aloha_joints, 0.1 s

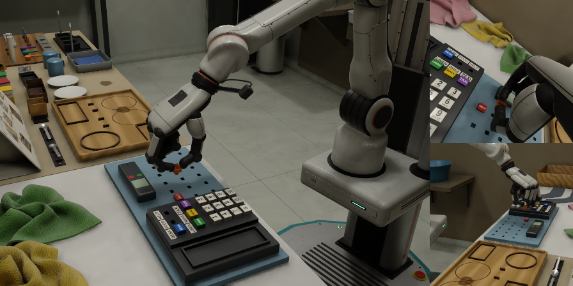R joints 10 5 106 -14 37 -3, 657 -87 89, 0 0 -100, 97 -23 0, 3, tips 25 49 155, 26 82 157, 9 64 89, -14 60 80, -31 60 72. Torso joints 324. Camera 1193 679 655, -57 -67 -47, -77 64 2
[0.167, 0.093, 1.848, -0.240, 0.650, -0.055, 0.02, 0.025, 0.049, 0.155, 0.026, 0.082, 0.157, 0.009, 0.064, 0.089, -0.014, 0.060, 0.080, -0.031, 0.060, 0.072, 0.324]

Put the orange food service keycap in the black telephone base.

[0.077, 0.162, 1.767, -0.339, 0.666, 0.099, 0.00, 0.026, 0.056, 0.152, 0.027, 0.077, 0.154, 0.009, 0.064, 0.089, -0.015, 0.060, 0.079, -0.031, 0.059, 0.073, 0.324]
